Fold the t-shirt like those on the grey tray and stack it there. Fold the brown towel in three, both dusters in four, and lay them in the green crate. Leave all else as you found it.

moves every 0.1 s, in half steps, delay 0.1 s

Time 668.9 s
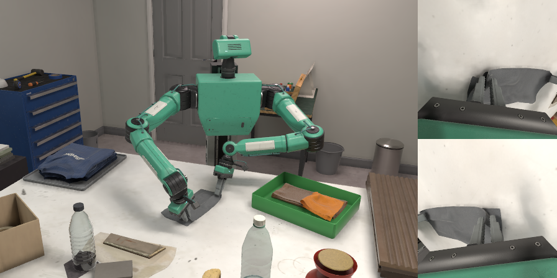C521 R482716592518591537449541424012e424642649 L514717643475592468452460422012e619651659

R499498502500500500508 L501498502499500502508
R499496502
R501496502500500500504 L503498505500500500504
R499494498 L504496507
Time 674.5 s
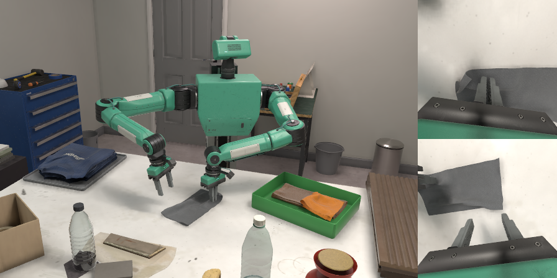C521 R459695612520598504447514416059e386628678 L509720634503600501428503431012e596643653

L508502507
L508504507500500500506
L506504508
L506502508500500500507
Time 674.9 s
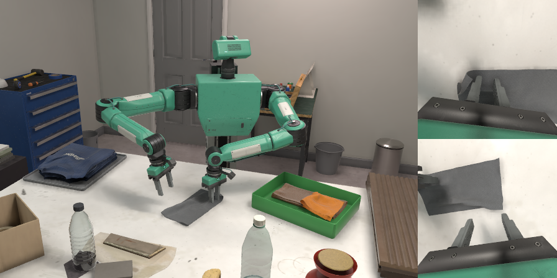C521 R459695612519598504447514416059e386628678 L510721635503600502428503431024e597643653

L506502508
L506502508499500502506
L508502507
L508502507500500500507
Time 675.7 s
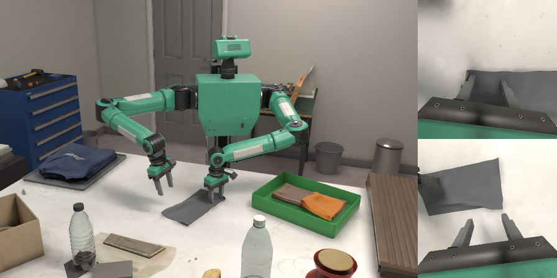C521 R459695612520598504447514416059e386628678 L512722637502600500428502431050e600643654

L508502509
L507502506
hold
hold
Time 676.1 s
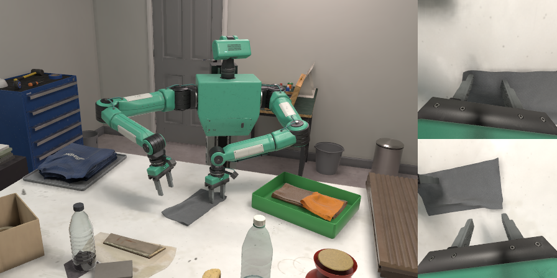C521 R459696612520598504447514416059e386628678 L513722638502600500428502431057e601643654

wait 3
R503498503500500500503 L503498503
R503498505498500499505 L503494503
R505500510496502499500 L501488502
R506502514494502498503 L499482502
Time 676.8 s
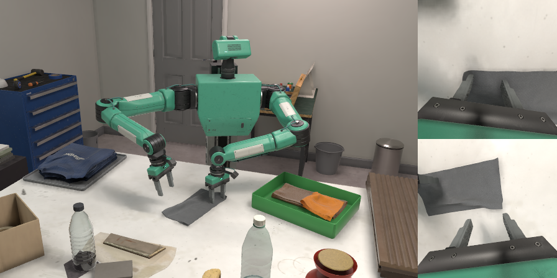C521 R459696612520598503447514417064e385628679 L514721638503600501428503431057e601643654

R507504517494500500500 L501478502501500502500
R511504520494500500504 L502476501503498505507
R514506523494500498500 L502472492508494515500
R515508525494500498504 L503466484516492524506
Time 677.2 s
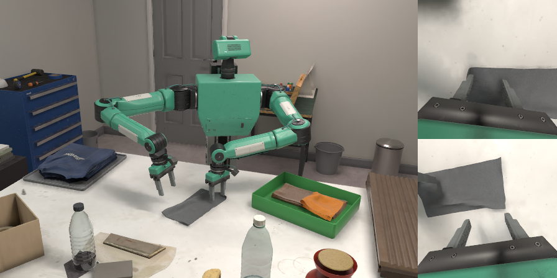C521 R461697616521598499446510416071e383629682 L513717638500600503429502430064e604642654

R519510529492500498500 L504466474519490529500
R520512531493500496504 L503468468519488529505
R519512533492500498500 L500476466517490528500
R519514533494502498503 L494484463517490526505
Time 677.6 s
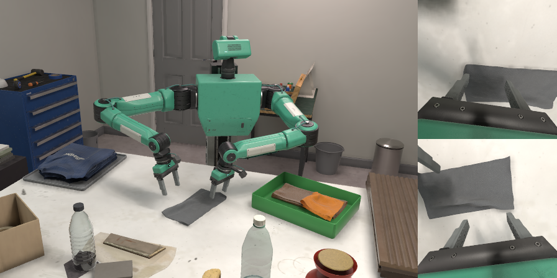C521 R465700622523597493446507416079e381630685 L514710631478596516435498424075e613646656

R522514532496502499500 L490492464516490524500
R522514530496500501504 L488498465515490519505
R523516528496500501500 L487502467516492517500
R523516528496500501503e507502492 L483502466514492517504
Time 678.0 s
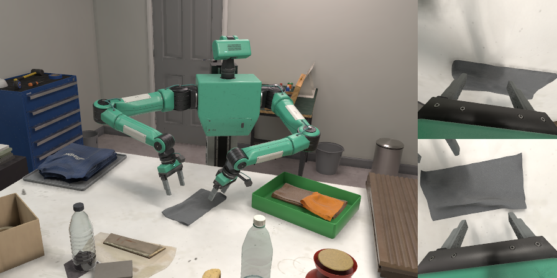C521 R469703628523597489446504416086e381632685 L511709623461589525441497419085e611653657

R522514525496500501500 L483504468512492514500
R521512521496500501500 L486506471511494512500
R518512518 L488508478509496511500
R511506512 L492504485506496508500
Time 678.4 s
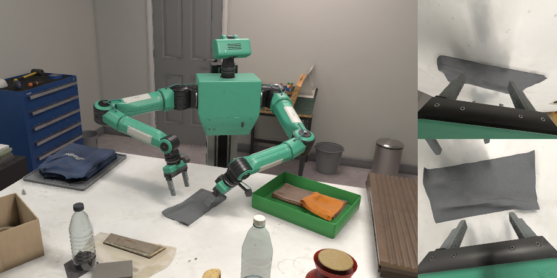C521 R474707633522597486446501416089e382633684 L507710615450580532446500416089e605657658

R507502506 L497500495
R503498503 L500498500
hold
hold
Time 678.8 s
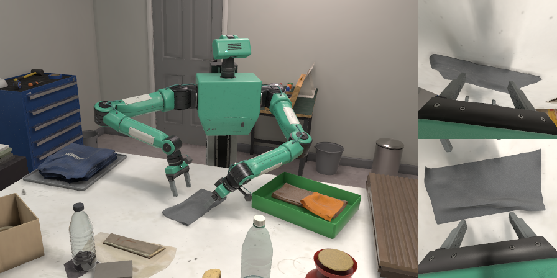C521 R475708634522597487446501416089e382633684 L506711614449579533447500416089e604658658

R504506501 L498504506
R506514502 L493510508
R506522500 L489516509
R508526500 L486518511
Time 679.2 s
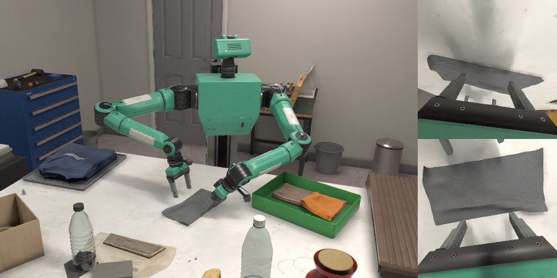C521 R476711633522597487446501416089e383634683 L505713615449579533447500415089e603659658

R508526500 L486520512
R509524498498500501500 L488520513
R506520500 L490516512
R506514502 L493510508
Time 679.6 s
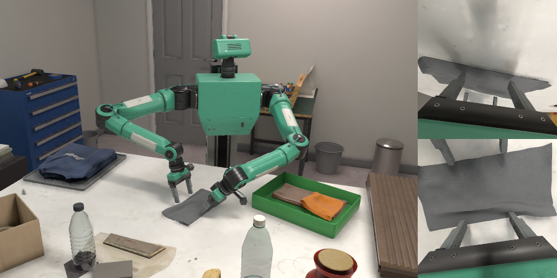C521 R477717633522597486446500416089e385637681 L501718617449579533446500416089e601661659

R504506501 L496504505
hold
R501498502
hold
L501500502
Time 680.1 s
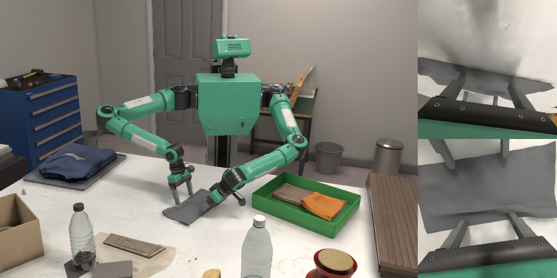C521 R477718633522596486446500416089e385637680 L501719618449579533446500416089e600662659

R502502501 L499502504
R504506501 L498504506
R504506501 L498504506
R502506501 L496506505
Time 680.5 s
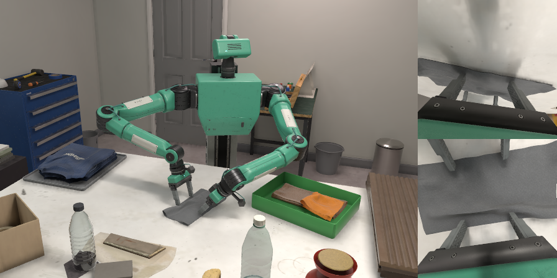C521 R478719633522596486446500416089e385638680 L500720618449579533446500416089e600662659

R502506501 L496506505
R504506501 L496506505
R504504501 L496506505
R504506501
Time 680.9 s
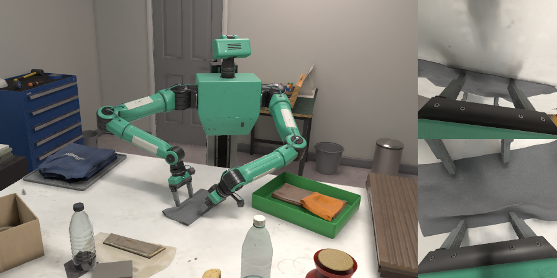C521 R478720632522596485446500416089e386639679 L499721619449579533446500416089e599663659

hold
R502508501502500501496 L499508502500500500496
hold
R501506502
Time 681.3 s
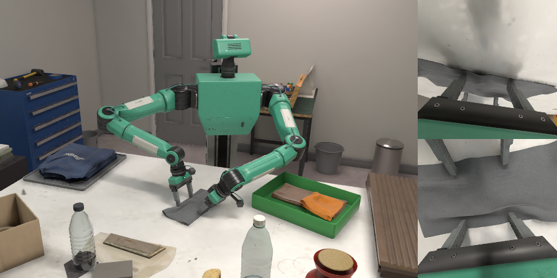C521 R478720632521597486446500416085e386639679 L499721619449579533446500416085e598663659

hold
R501506502501500498494 L501508502500500500494
hold
R501508502500500500495 L501508502498500499495
hold
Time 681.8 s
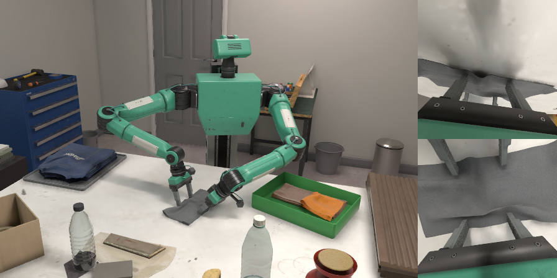C521 R478720632522596485446500416075e386639679 L499721619448579533446500416075e599663659

R501508502502500501494 L501508502500500500494
R501506502
R501506502500500500494 L501508502498500499494
hold
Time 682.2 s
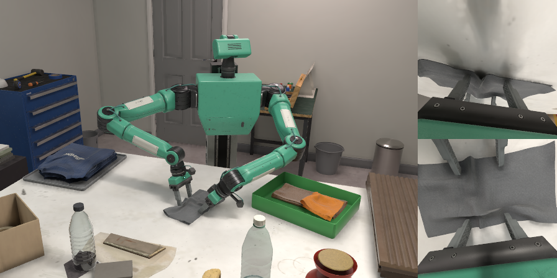C521 R478720632522597486446500416064e386639679 L499721619448579533446500416063e598663659

R501508502502500501495 L501508502500500500495
hold
R501508502500500500494 L501508502498498499494
hold
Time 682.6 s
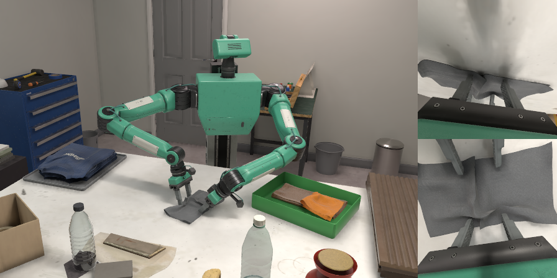C521 R478720632522597486446500416053e386639679 L499721619448579533446500416053e599663659

R501506504501500498494 L501508502499500498494
hold
R499508502502500501495 L501510502500500500495
hold
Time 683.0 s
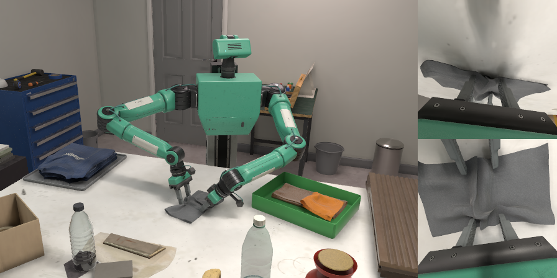C521 R478720632522596485446500416043e386639679 L499721619449579533446500416043e598663659

R501508502502500501494 L503508503500500500494
hold
R501508504500500500494 L501510502499500498494
hold
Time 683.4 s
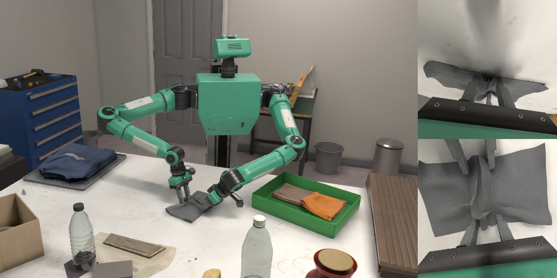C521 R478720632522596486446500416032e386639679 L499721619448579533446500416032e598663659

R501508504502500501495 L502510501500500500495
hold
R499508502500500500494 L503510503500500500494
hold
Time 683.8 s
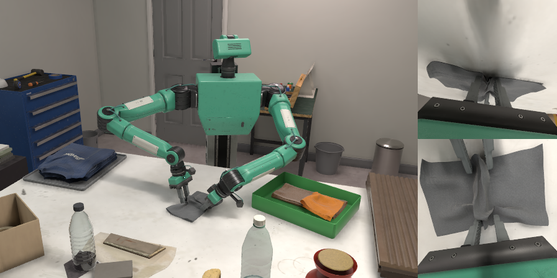C521 R478720632522596486446500416022e386639679 L499721619448579533446500416023e598663659

R499508502502500501494 L501510502499500498493
hold
R499508502500500500494 L504510501501498498494
hold
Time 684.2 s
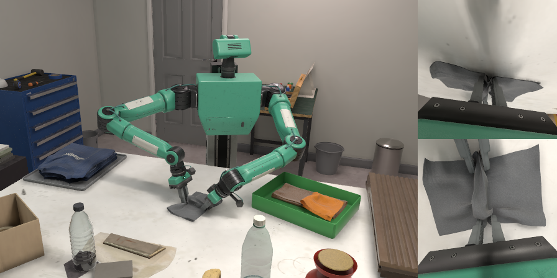C521 R478720632522596486446500416011e386639679 L499721619448579533446500416012e598663659

R501508502502500501496 L503510503498500499496
hold
hold
L503510503501500498500
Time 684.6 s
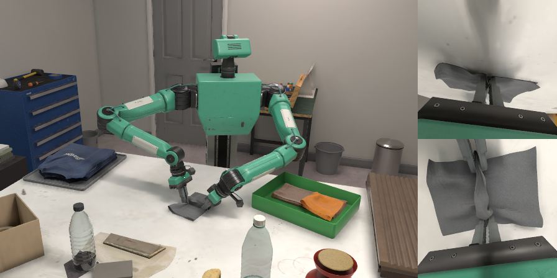C521 R478720632522596486446500416007e386639679 L498721619448579533446500416008e599663659

hold
hold
hold
hold
hold
hold
hold
hold
hold
hold
hold
hold
L501510502
hold
hold
hold
L503510503
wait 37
R501506502 L503508503
R501504502 L504506501
R501502502 L504504501
R501500502 L504502501
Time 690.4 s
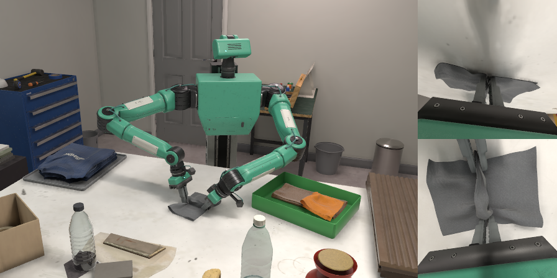C521 R478720632522596486446501416007e386639679 L498721619448579533446500416008e599663659

R501498502 L504500501
hold
L504500501
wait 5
R499500502
hold
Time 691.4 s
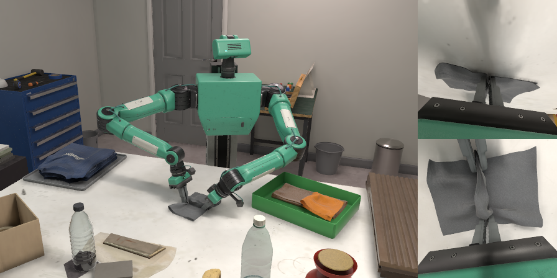C521 R478720632522597486446501416007e386639679 L499721619449579533446500416008e599663659

R501500502
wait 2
R501496502 L503496503
R501490502 L503490503
R501482502 L502482501
R501478502 L501476502
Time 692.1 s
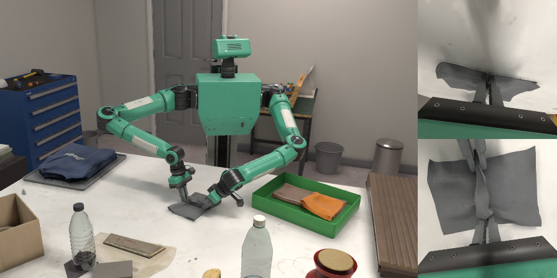C521 R478719632522597487446501416007e386638680 L499720619449579533446500416008e600662659

R501472502498500499500 L501472502
R502470501 L501470502
R502468501 L501466502
R501466502 L501466502
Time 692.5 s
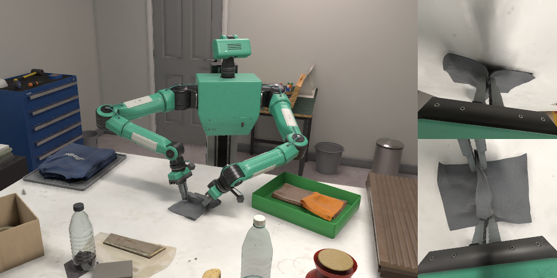C521 R478713632523596486446500416007e385636681 L499714619449579533446500416008e601659658

R501464502 L501464502
R501464502 L501464502498500499500
R501464502498500499500 L501464502
R501464502 L501466502
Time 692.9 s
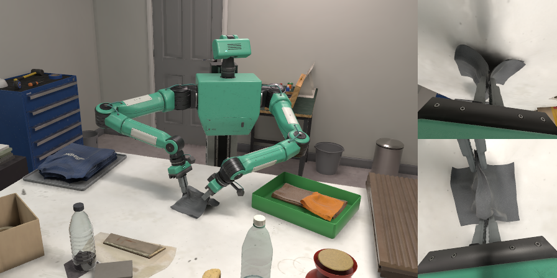C521 R478706632523596485446500416007e383634682 L499706619449580532447500415008e602655657

R502466501501500498500 L501466502
R502466501 L501464502501500498500
R502464501 L501466502
R501464502498500499500e500484500 L501466504
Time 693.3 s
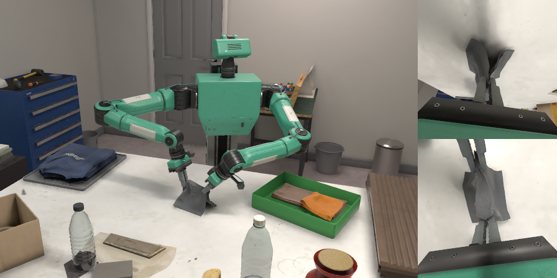C521 R478698632524596485446501416007e383631683 L499699619450580532447500415007e602652656

R501466502 L503464503
R501464502 L501464502
R501466502 L501466502
R501468502 L501468502
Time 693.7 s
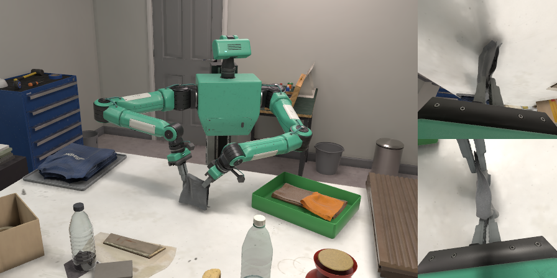C521 R478691632524596485446500416007e382628683 L499692619450580532447501415007e603648655

R502472501 L501472502
R502476501 L501478502
R501482502 L501482502
R501486502499500498500 L501486502498500499500
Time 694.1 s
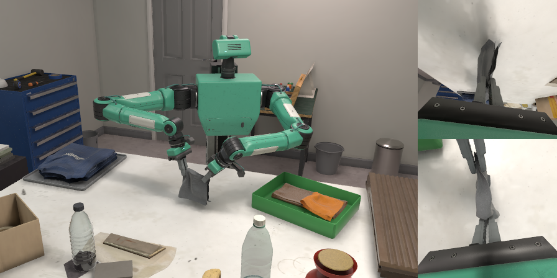C521 R478685632524596485446500416007e382627684 L499686619450580532447501415007e603646655

hold
R503496503500500500500 L501496502
hold
hold
